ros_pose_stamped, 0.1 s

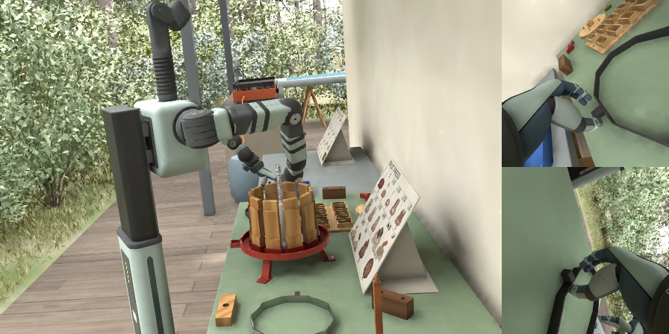R 403 36 43, 22 37 -90, -86 51 0, 36, tips 12 15 104, 19 64 105, 6 63 105, -8 34 55. L 524 247 42, -9 -15 -98, -86 50 0, 36, tips 13 -15 105, 20 -63 105, 5 -63 105, -9 -33 55. Base. Camera -444 -1604 686, 42 88 -24, 89 -45 -10
right_pose: {position: {x: 0.4027, y: 0.0362, z: 0.0433}, orientation: {x: -0.484, y: 0.847, z: 0.109, w: 0.191}}
right_gripper: {position: 0.0361}
right_thumb: {thumb_x: 0.0124, thumb_y: 0.0150, thumb_z: 0.1045}
right_index: {index_x: 0.0194, index_y: 0.0639, index_z: 0.1054}
right_middle: {middle_x: 0.0056, middle_y: 0.0634, middle_z: 0.1052}
right_ring: {ring_x: -0.0082, ring_y: 0.0340, ring_z: 0.0552}
left_pose: {position: {x: 0.5241, y: 0.2465, z: 0.0422}, orientation: {x: 0.497, y: -0.864, z: 0.043, w: 0.076}}
left_gripper: {position: 0.0358}
left_thumb: {thumb_x: 0.0127, thumb_y: -0.0150, thumb_z: 0.1047}
left_index: {index_x: 0.0201, index_y: -0.0634, index_z: 0.1053}
left_middle: {middle_x: 0.0050, middle_y: -0.0634, middle_z: 0.1050}
left_ring: {ring_x: -0.0086, ring_y: -0.0335, ring_z: 0.0549}
base: {forward: 0.0000, left: 0.0000, turn_left: 0.000}

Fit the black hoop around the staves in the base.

right_pose: {position: {x: 0.4027, y: 0.0370, z: 0.0415}, orientation: {x: -0.485, y: 0.848, z: 0.105, w: 0.188}}
right_gripper: {position: 0.0335}
right_thumb: {thumb_x: 0.0124, thumb_y: 0.0170, thumb_z: 0.1045}
right_index: {index_x: 0.0204, index_y: 0.0619, index_z: 0.1054}
right_middle: {middle_x: 0.0056, middle_y: 0.0614, middle_z: 0.1052}
right_ring: {ring_x: -0.0082, ring_y: 0.0340, ring_z: 0.0549}
left_pose: {position: {x: 0.5240, y: 0.2463, z: 0.0412}, orientation: {x: 0.497, y: -0.863, z: 0.043, w: 0.076}}
left_gripper: {position: 0.0328}
left_thumb: {thumb_x: 0.0127, thumb_y: -0.0180, thumb_z: 0.1047}
left_index: {index_x: 0.0201, index_y: -0.0614, index_z: 0.1053}
left_middle: {middle_x: 0.0050, middle_y: -0.0624, middle_z: 0.1050}
left_ring: {ring_x: -0.0086, ring_y: -0.0340, ring_z: 0.0543}
base: {forward: -0.0001, left: 0.0001, turn_left: 0.000}
